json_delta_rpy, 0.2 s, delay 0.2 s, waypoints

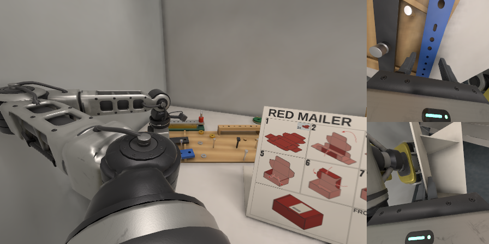R 242 -111 174, -46 35 -81, 87 0 -49, 3. L 105 499 50, 0 0 -100, -9 -100 0, 58. Base. Head 74 29. Camera 66 87 405, 25 84 -48, 96 -28 0

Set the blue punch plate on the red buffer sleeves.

{"right": {"position": {"x": 0.0, "y": 0.3, "z": 1.5}, "rotation": {"roll": -0.1, "pitch": 0.4, "yaw": 0.9}, "grip": 0.00}, "left": {"position": {"x": 0.6, "y": 0.5, "z": -19.6}}}
